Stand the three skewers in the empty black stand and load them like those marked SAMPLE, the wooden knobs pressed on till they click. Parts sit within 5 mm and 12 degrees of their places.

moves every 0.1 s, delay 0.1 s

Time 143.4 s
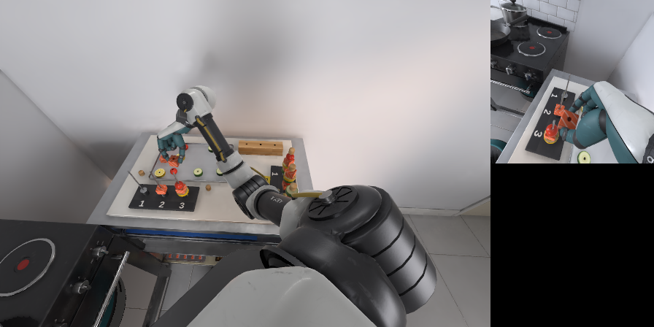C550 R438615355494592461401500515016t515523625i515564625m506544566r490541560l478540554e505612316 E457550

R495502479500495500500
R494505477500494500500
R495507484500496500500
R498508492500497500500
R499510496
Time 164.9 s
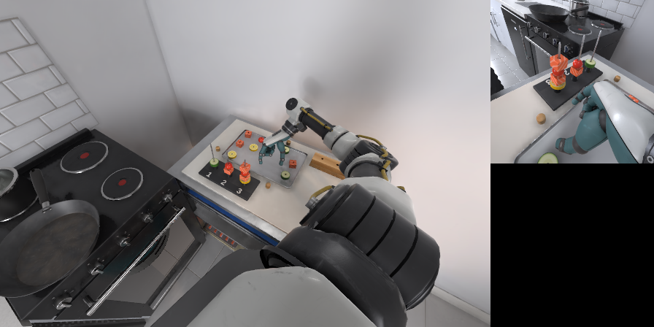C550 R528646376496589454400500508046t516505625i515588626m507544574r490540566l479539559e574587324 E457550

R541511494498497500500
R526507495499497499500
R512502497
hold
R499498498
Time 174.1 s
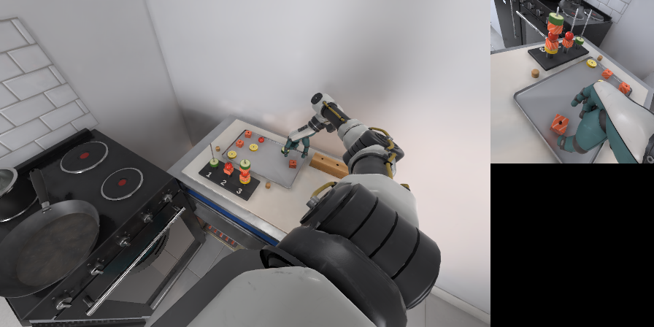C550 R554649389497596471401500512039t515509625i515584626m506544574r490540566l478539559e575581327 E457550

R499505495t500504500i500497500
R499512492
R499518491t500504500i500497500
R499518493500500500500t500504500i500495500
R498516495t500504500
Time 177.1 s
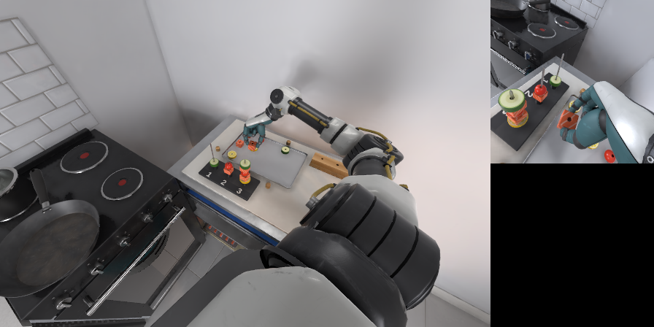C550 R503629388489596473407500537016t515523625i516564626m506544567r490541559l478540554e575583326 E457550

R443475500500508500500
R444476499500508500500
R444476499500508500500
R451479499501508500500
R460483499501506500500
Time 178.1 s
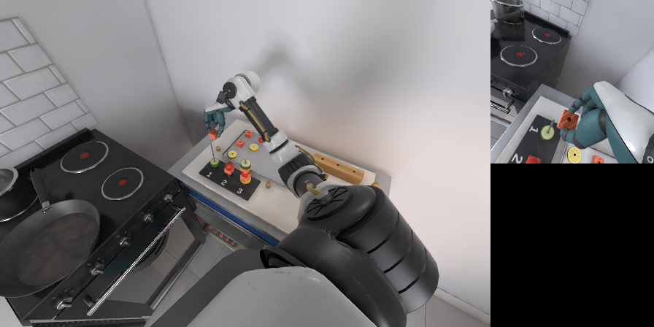C550 R469615389484595475416500554016t515523625i516564626m506544567r490541559l478540554e537604329 E457550

R499499497
R493500490
R488502483
R489504483
R493507488
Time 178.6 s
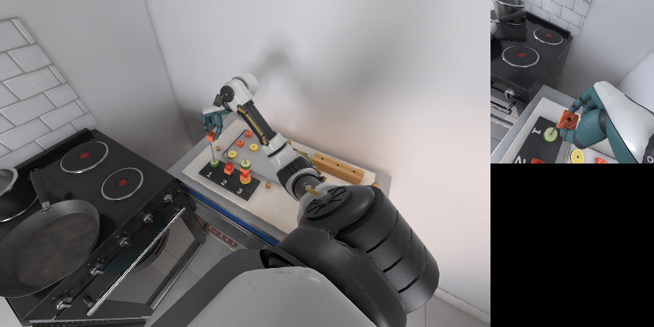C550 R466616385484596476416500554016t515523625i516564626m506544567r490541559l478540554e536605327 E457550

R497508495
R499510498
R500512499
R500517498
R499529499
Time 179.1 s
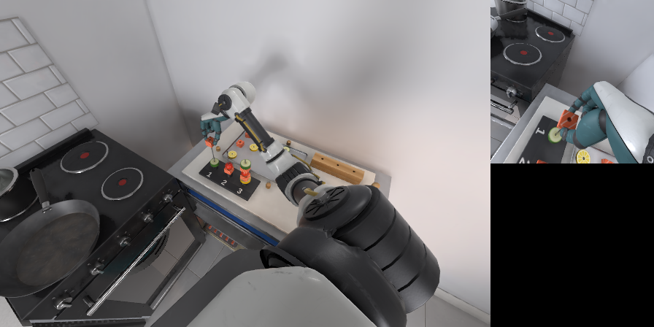C550 R465621384484596475416500554016t515523625i516564626m506544567r490541559l478540554e535608325 E457550

R500542499
R500550499
R500548499
R500537499
R500524498
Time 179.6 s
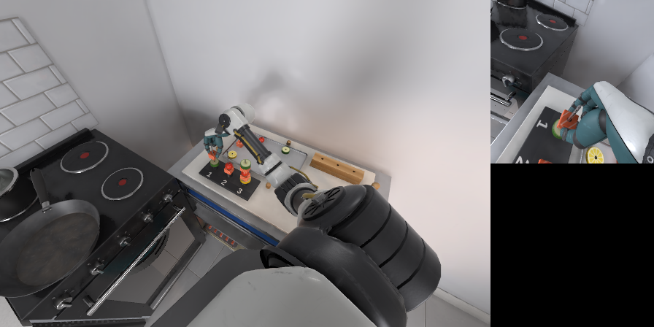C550 R465641384484596475416500554016t515523625i516564626m506544567r490541559l478540554e535614319 E457550

R500511499
hold
hold
hold
hold
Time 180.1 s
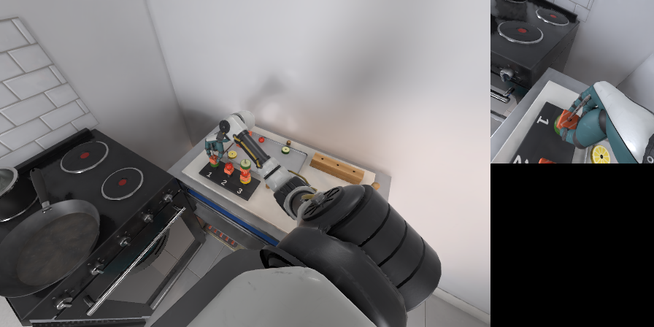C550 R465646384484596475416500554016t515523625i516564626m506544567r490541559l478540554e534615317 E457550

hold
R500498499
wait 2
R500497499t500504499i500497499
R500496499t501500500i500499500
R500494499t500498500i500502500
R500493500t500496500i500504500
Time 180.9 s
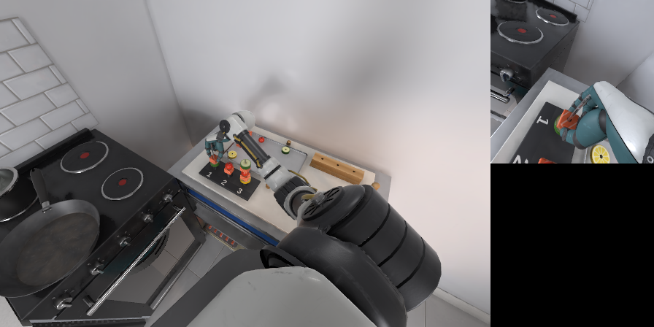C550 R465646384484596475416500554017t515523625i515564626m506544567r490541559l478540554e534615317 E457550

R503487504499503500500t500490500i500513500m500500502r500500502l500500501
R507484509499506501500t500487500i500518500m500499503r500499504l500500503
R514488516498511501500t500492500i500513500m500499505r500499505
R521499520498515502500m500500505r500499504l500500503
R527509524497519502500
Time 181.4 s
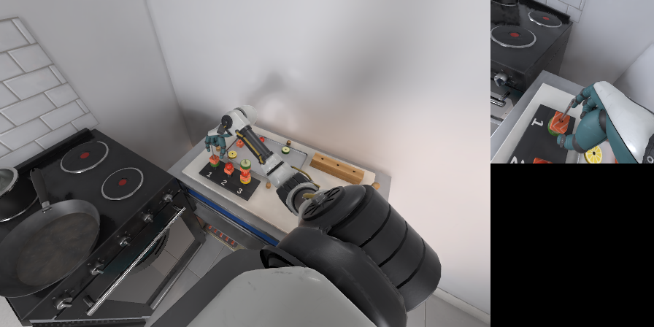C550 R468641388482595475419500559037t515510625i515582626m506543570r490540563l478540556e537613319 E457550

R530515526497521503500t500501500r500500502
R531518527497522503500m500500501l501500501
R530518526498521504500
R526516521499518503500
R519511515499513502500l500499501
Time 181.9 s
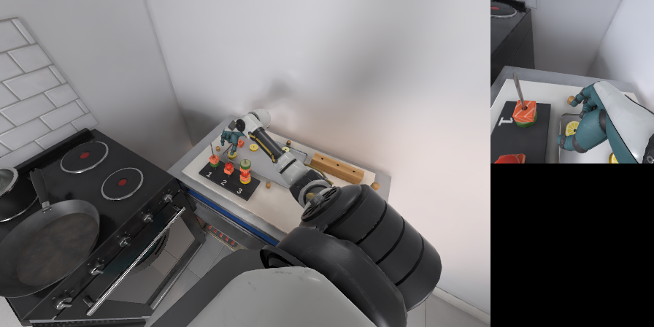C550 R481648400470593478443500582037t515511625i515583626m506544574r490540566l479540558e546611319 E457550

R510506508500508501500
hold
hold
hold
hold
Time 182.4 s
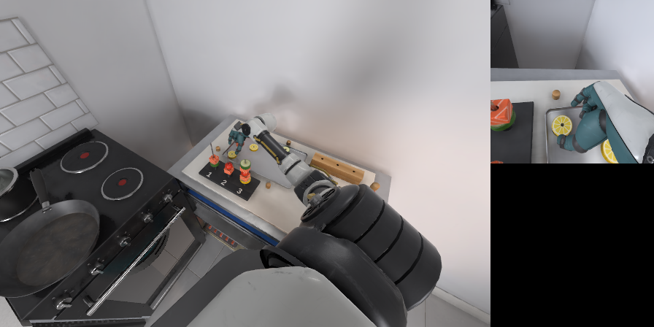C550 R485652405465592482454500589037t515511625i515583626m506544574r490540566l479539559e548610319 E457550

R498505497
R495512496
R494518495500500499500
R495518496
R497516497
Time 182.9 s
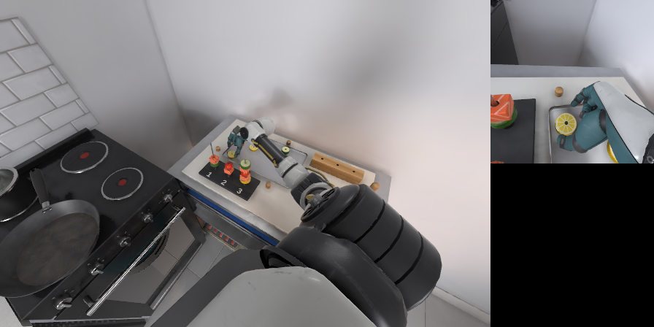C550 R484657404466592482454500589037t515511625i515583626m506544574r490540566l479539559e546612318 E457550

R500513498
R500507499
hold
hold
hold
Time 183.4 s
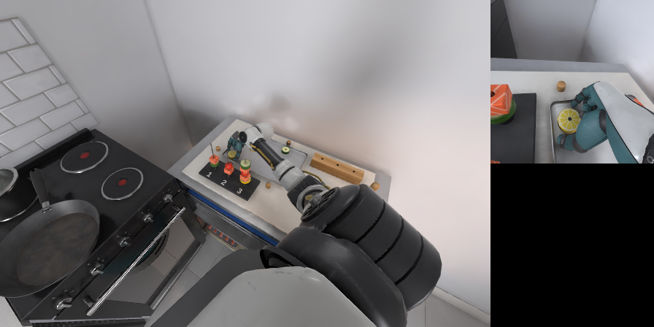C550 R484662404466592482454500589037t515511625i515583626m506544574r490540566l479539559e544614317 E457550

Rt500504500i500496500
hold
Ri500496500
Rt500504500i500495500
Ri499495500
Rt499504500i499494500
Rt500504500i500494500
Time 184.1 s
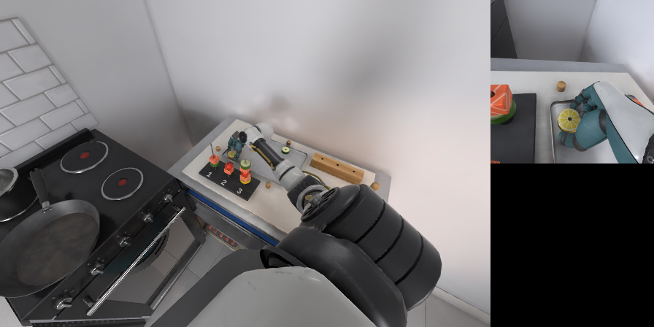C550 R484662403466592482454500589028t516516625i515576626m506544574r490540566l479539559e544614317 E457550

Rt499500499i500498499
Rt500505499i501494499m500500499r500500499l500500499
Rt501507499i501493499m500500497r500500497l501500497
hold
Rm500500497r500500497l501500497
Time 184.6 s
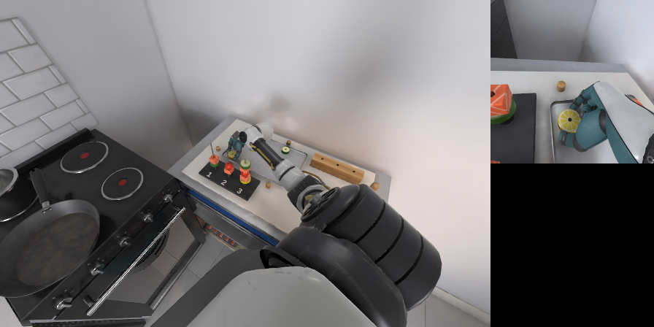C550 R484662403466592482454500589025t515517624i515572626m506544573r490540565l479539558e544614317 E457550

Rm500500497r500500497
Rm500500497r500500497l500501498
hold
Rm500500498r500501498l500501499
R500493499
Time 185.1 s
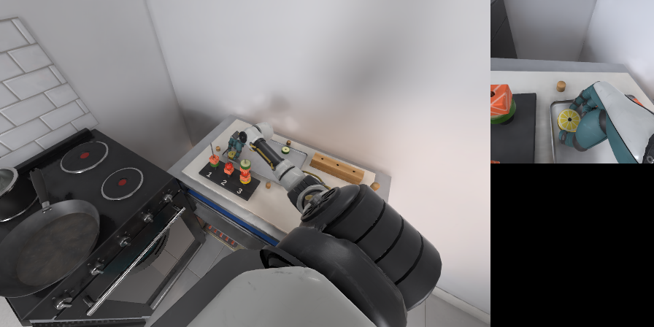C550 R484662403466592482454500589025t516518624i515572626m506544568r490540560l479540554e544614317 E457550

R500485498
R498472496
R495460491
R491451486
R489448481
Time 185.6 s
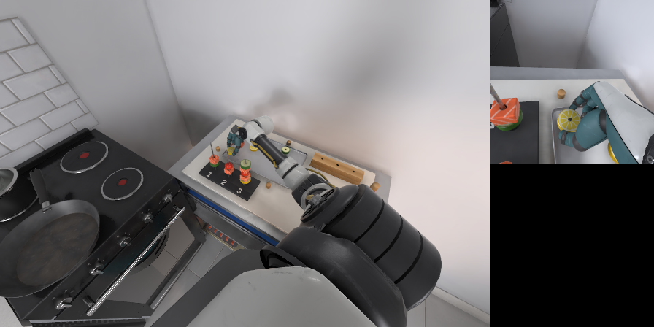C550 R483651402466592482454500589025t516518624i515572626m506544567r491541560l479540554e547612317 E457550

R488448479
R487447479
R486448478
R485450477499499501500
R485458478
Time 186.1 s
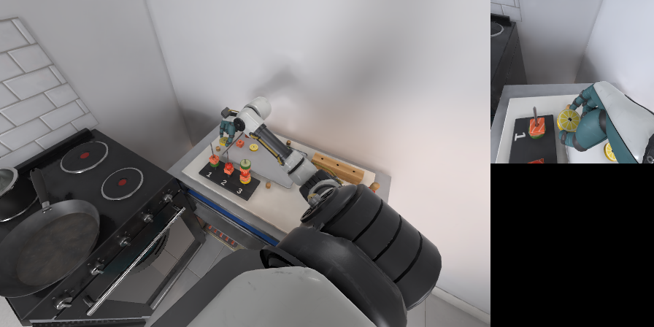C550 R477627393466592482454500589025t516518624i515572626m506544567r491541559l479540554e552609319 E457550

R485469481
R488481486500500500500
hold
R497496497
hold
